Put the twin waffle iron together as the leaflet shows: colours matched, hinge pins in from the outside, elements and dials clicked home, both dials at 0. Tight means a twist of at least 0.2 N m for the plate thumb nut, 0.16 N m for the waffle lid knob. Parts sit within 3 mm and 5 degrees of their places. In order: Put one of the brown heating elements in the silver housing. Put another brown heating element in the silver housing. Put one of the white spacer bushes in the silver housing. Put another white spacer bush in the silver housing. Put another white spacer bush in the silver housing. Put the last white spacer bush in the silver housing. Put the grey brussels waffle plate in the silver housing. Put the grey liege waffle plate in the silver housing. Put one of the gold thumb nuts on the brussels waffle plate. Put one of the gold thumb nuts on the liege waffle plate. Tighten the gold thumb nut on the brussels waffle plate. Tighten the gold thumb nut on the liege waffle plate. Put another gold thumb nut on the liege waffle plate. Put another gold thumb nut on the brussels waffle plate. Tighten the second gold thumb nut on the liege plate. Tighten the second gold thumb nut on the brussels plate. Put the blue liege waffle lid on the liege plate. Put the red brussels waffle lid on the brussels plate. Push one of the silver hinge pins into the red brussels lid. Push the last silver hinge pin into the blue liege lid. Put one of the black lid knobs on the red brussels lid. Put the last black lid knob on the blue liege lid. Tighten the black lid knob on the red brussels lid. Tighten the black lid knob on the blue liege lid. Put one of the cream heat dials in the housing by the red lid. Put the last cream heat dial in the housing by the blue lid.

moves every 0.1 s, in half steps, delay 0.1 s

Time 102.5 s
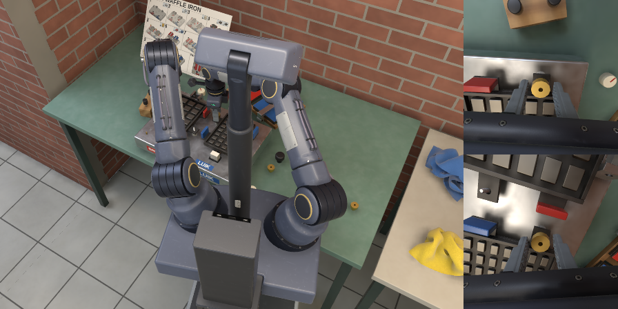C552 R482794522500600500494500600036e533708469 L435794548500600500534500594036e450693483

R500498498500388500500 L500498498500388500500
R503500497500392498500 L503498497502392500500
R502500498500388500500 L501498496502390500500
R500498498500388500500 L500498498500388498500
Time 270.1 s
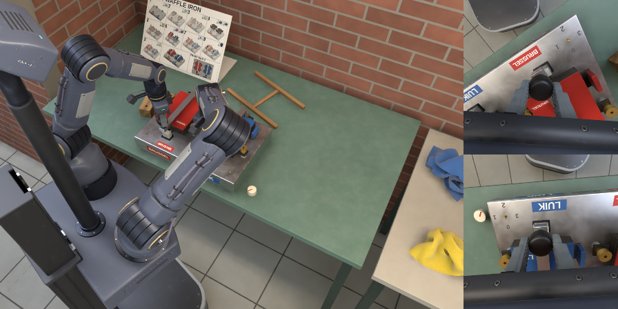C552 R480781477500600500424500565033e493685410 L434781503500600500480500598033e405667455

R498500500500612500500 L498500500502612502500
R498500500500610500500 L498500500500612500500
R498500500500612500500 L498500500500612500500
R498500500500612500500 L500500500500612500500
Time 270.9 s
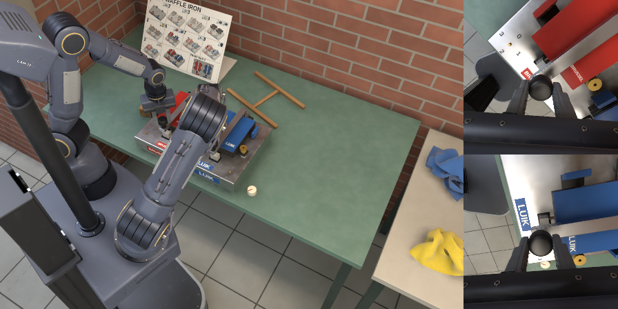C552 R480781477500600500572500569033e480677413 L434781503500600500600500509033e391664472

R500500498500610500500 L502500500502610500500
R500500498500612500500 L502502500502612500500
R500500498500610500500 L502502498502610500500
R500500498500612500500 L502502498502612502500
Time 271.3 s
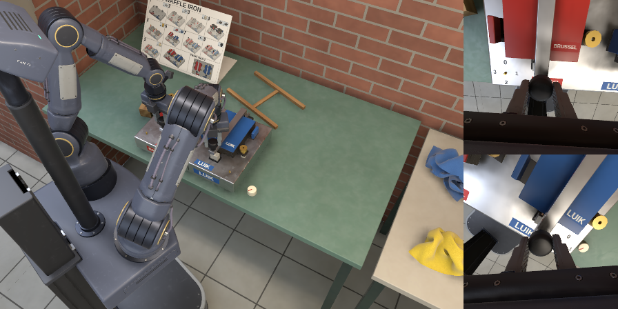C552 R480781477500600500600500493033e473674415 L434781503501600500574499432033e386665479

R500500498500610500500 L502502498502610502500
R500500498500612500500 L502502498502612500500
R500500498500610500500 L502502498502610500500
R500500498500610500500 L502502498502610500500
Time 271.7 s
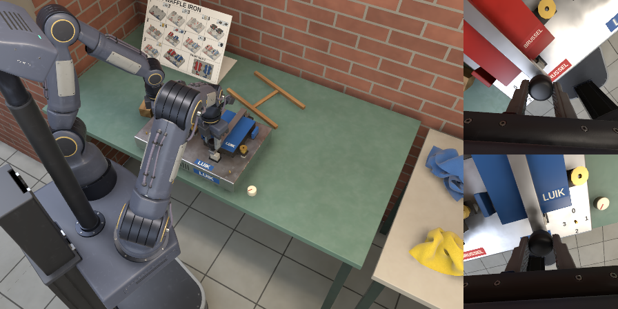C552 R480781477500600500562500422033e466673418 L434781503500600499500499400033e383666484

R500500498500612500500 L502502498502612500500
R500500498500610500500 L500502498502610498500
R500500498500610500500 L501502496502610498500
R500500498500610498500 L501502496502610498500
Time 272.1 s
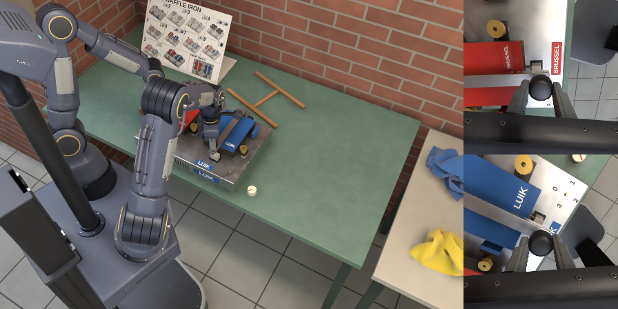C552 R480781477500600500484500401033e458672421 L434781503499600499426499432033e380667488

R500500498500612498500 L501502496502612498500e494504511
R500500498500608498500 L501502496502608498500
R500500498500592498500 L501502496502592498500
R500500498500574500500 L501502496500574498500
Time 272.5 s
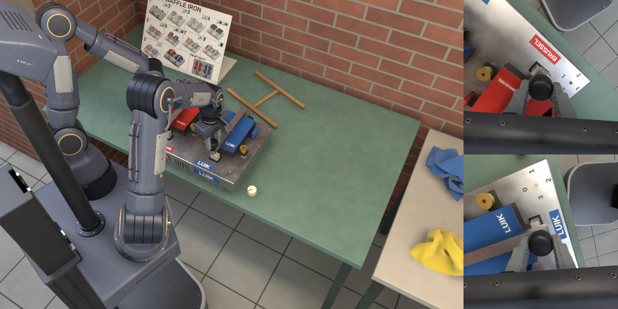C552 R480781477500600500420500440033e449673425 L434781503499600500400499503033e379668491

R500500498500562500500 L499502496500562498500
R500500498500552498500 L499502496500552498500
R500500498500530498500 L499502496500532500500
R500500498500512500500 L501502496
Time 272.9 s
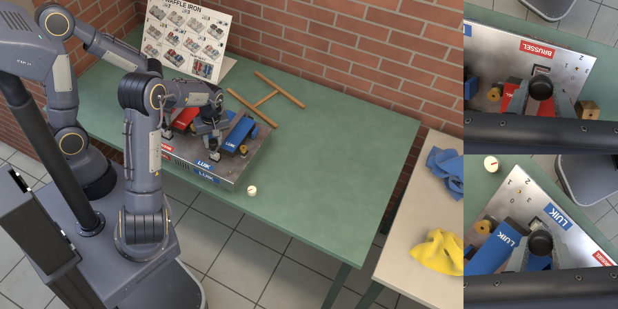C552 R480781477500600500404500471034e445673427 L434781503500600501407500536034e377669492

hold
hold
R502500498500506500512 L501502496500504500512
hold
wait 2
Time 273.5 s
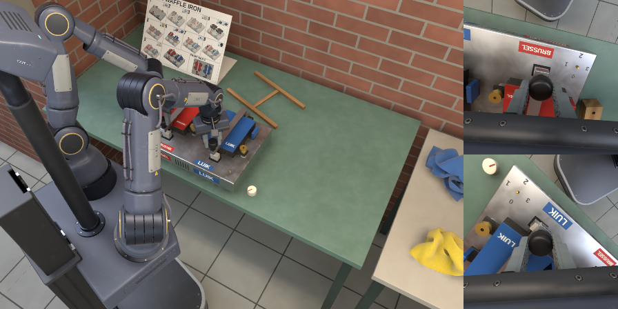C552 R480781477500600500404500473043e445674427 L434781503500600501407500538040e378669492

hold
R497498495
hold
hold
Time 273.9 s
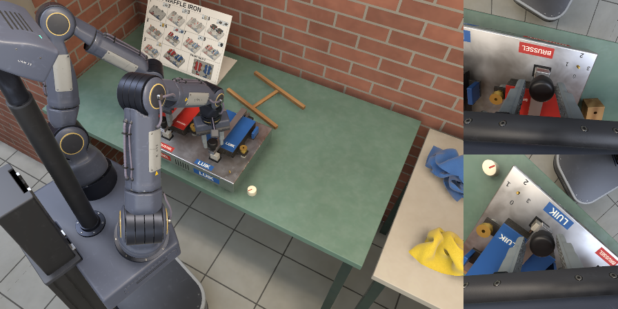C552 R480781477500600500403500474045e445673427 L434781503500600501408500539045e378669492

hold
R498460498 L498460498
R501424496502496500500 L500424502500498500500
R514422483502478500500 L505420526500484500500
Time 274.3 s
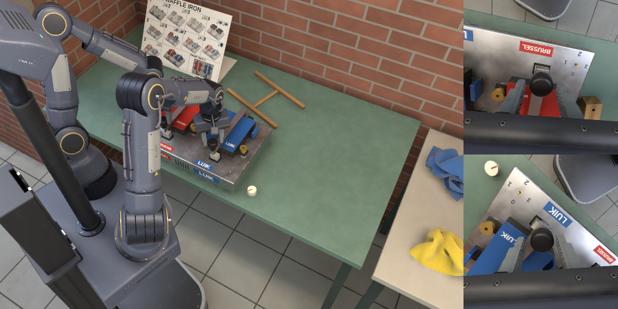C552 R480774477500600500404500473045e444671422 L434774503500600501408500539045e373667489

R531442470500456500500 L513438554500464500500
R548456459498434500500 L531446582500440500500
R553460452498420500500 L546446590500424500500
R559464445500414500500 L566444573500412500500
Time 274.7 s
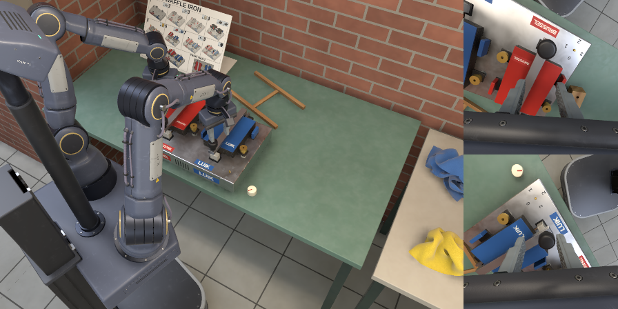C552 R489763469500600500425500434045e452666411 L440761519500600500400500500045e375668491

R559466443500414500500 L585444545500406500500
R559466443500414500500 L601448505500408498500
R556466447500414500500 L603454477500416498500
R556468447500412498500 L585464465500436498500
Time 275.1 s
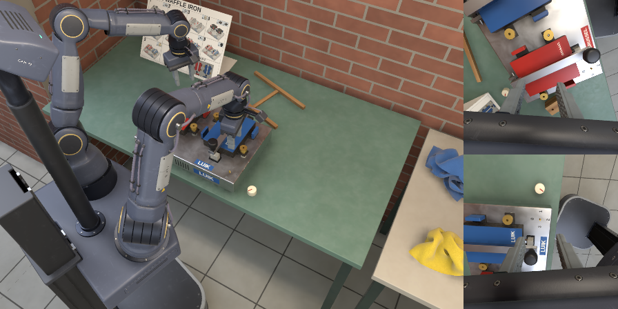C552 R502756458500600500479500402045e462664398 L460750523500600500422500438045e390671492

R557468445498412498500 L562474466500456500500
R556468447498416500500 L529488480502478500500
R554470450500418500500 L508496493
R544476458500432500500
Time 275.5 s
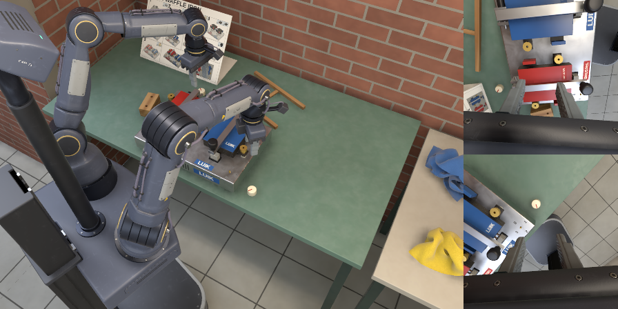C552 R514749447500600501541501409045e467664389 L469747518500600501436500423045e397672490

R533480468498448500500
R515490485498474500500
hold
hold
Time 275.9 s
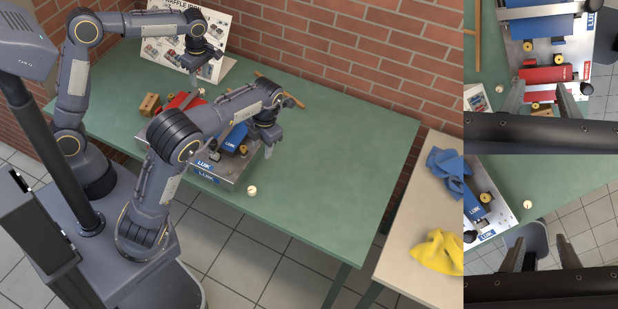C552 R519747443500600500562500421045e469665387 L469747519500600501436500423045e397672490

R496498499500500498500
hold
hold
hold
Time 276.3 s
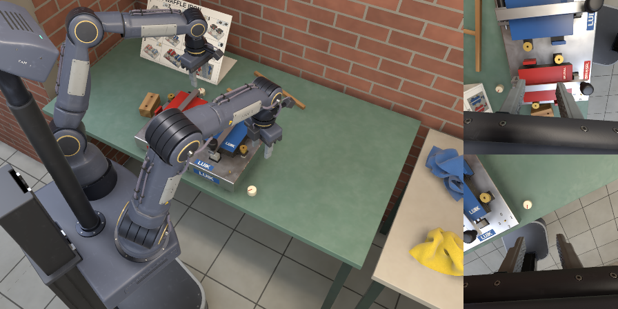C552 R519747443501600500562500421045e469665387 L469747519500600501436500423045e397672490

hold
hold
R498498502 L498498502
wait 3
R498500498 B500501500
B500507500
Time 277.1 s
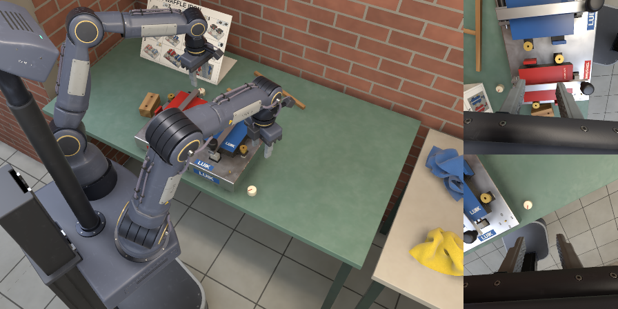C552 R519747443500600500562500421045e469665387 L469747519500600501436500423045e397672491

B501518499
L493500503 B501530499
B501542499
B502552498
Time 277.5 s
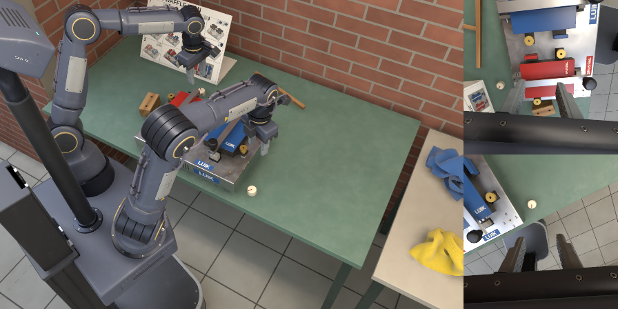C552 R513747449500600500562500421045e461665396 L463747526500600501436500423045e389672500

B502558498
B502563498
B502563498
B503563497
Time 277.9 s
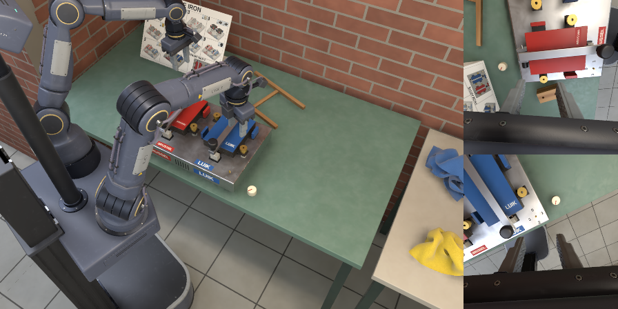C552 R496747468500600500561500421045e443665415 L446747545500600501435500424045e372672519

B503558498
B502551498
B501542499
B501530499
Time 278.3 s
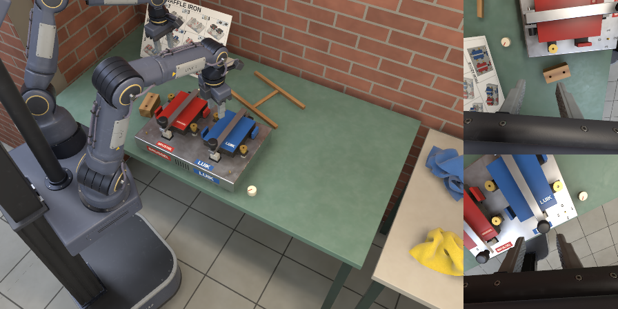C552 R481747486501600500561499421045e429665432 L431747563500600500435500424045e358672536

L502498492500500500500 B501518500
hold
hold
hold
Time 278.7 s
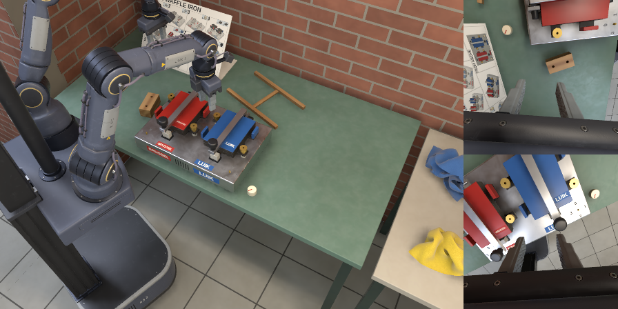C552 R477747491501600500561500421045e426665435 L427747567500600500435500424045e355672540

R496498499
hold
hold
hold
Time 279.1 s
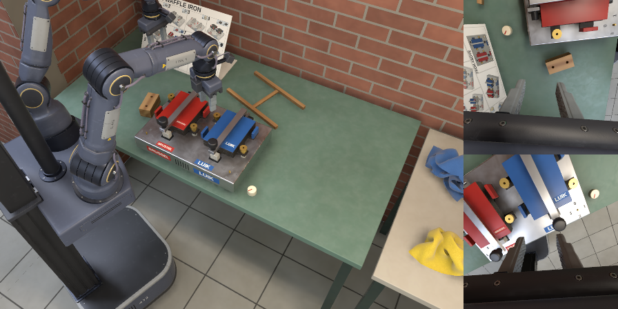C552 R477747490501600500561500421045e426665435 L427747567500600500435500424045e355672540

R512516484500482500511 L513520505500490500511
R527534469500460500500 L532544513500478500500
R545554454500440500500 L551568521500466500500
R554566446500428500500 L562580526500458498500
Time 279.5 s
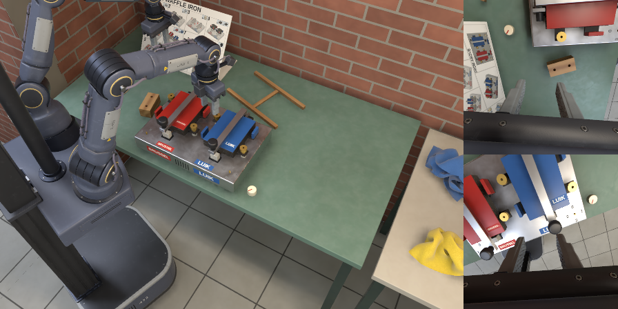C552 R481752486500600500575500434045e429666435 L432753569500600500443500418049e363677542

R558574439500420500500 L566590526500454498500
R558576437500416500500 L566592528500452500500
R558574439500418498500 L564592528500454498500
R558574439500418498500 L562598527500456498500
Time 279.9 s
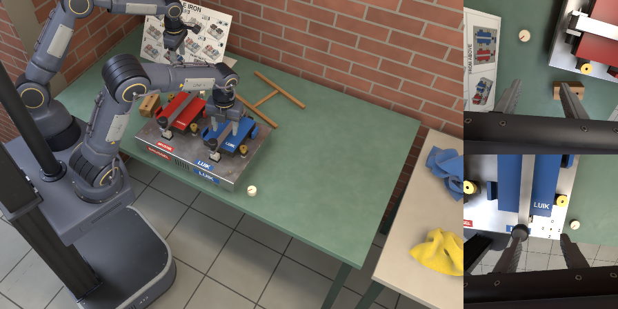C552 R494768473500600500599500487056e440671434 L447773575499600500474500403056e381691545

R556576440500420498500 L554600524500462498500
R553580444500424500500 L549602521500466498500
R548586449498432500500 L537604516500474498500
R543592454498438498500 L526606514500480498500
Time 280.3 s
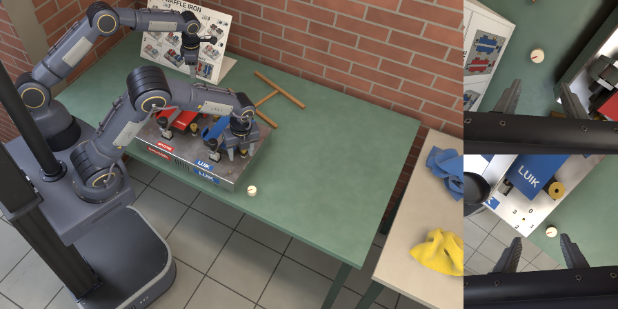C552 R507786461499600500590501543056e453680433 L458795580500600500502500400056e394712547

R532596466500452498500 L513586507500490498500
R522596474500464498500 L502562502
R511576486500482498500 L498528500
R501556496500494498500 L496508499
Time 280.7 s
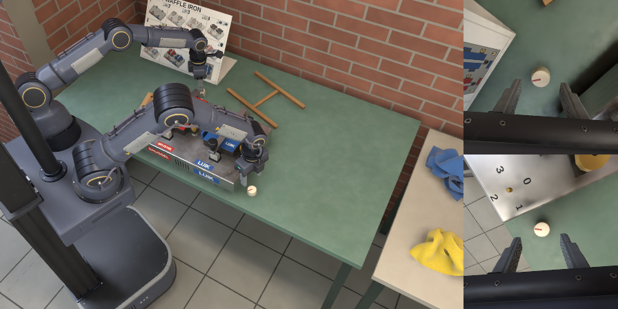C552 R514807454500600500572500570056e464692432 L461812582500600500508500400056e397721549

R498528500
hold
R498498500500500500500
hold
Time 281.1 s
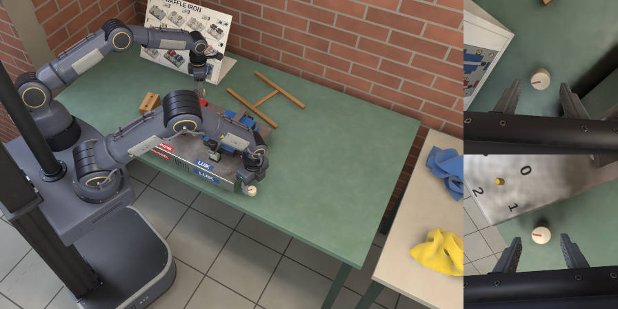C552 R514812454500600500571500570056e466694433 L461812581500600500508500400056e397721549

R496500501 L498502502500498500500
R498514502500504500500 L496516501500494500500
R500530502500506500500 L496532499500492500500
R500538500 L496538499
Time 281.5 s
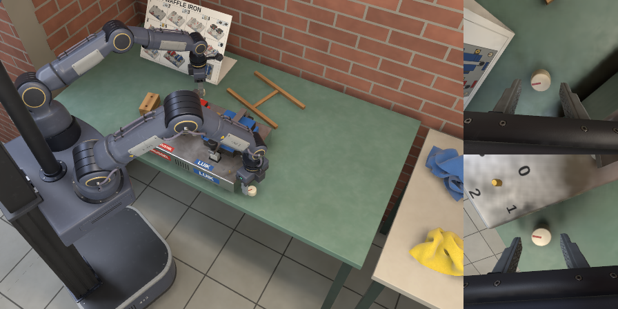C552 R514816454500600500572500569056e467697434 L461816582500600500512500401056e398724549

R498532500 L496534501
R496518499 L496518501
L498504500
hold
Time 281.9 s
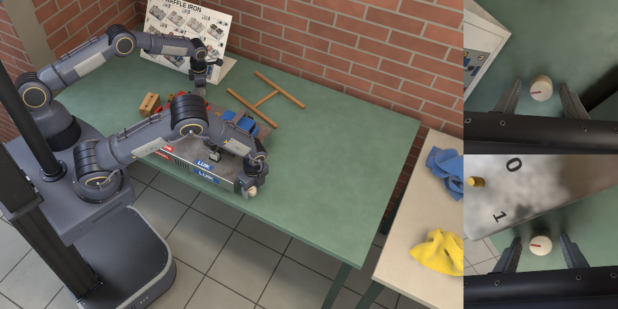C552 R514821454500600500573500569056e469700435 L461821582500600500512500401056e398727549

R498498500500502500460 L496498499500500500460
R498498502500502500460 L496498499500500500460
R498498502500500500460 L498498500500500500460
L498498500500500500460
R498498500500500500460 L496500499500500498464
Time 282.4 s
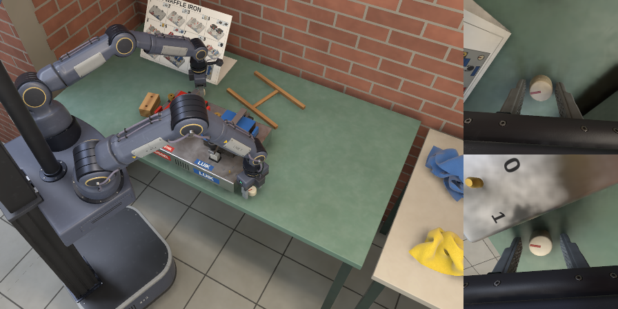C552 R514821454500600500573500568042e469700435 L461820582500600500512500401033e398727549

R498498500500500500465
L496498499500500500500
hold
hold
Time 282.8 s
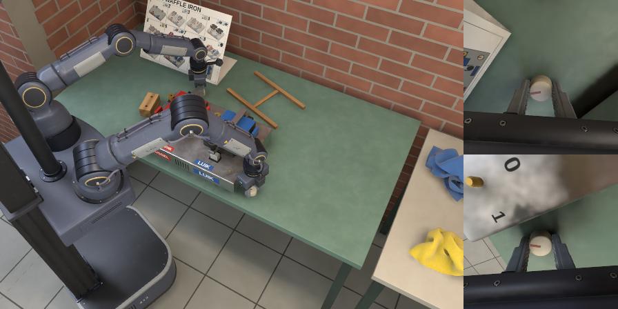C552 R514821454499600500573500568032e469700435 L461820582500600500512500401032e398727549

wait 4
R496496501
hold
hold
hold
R496468501500504498500 L498472500
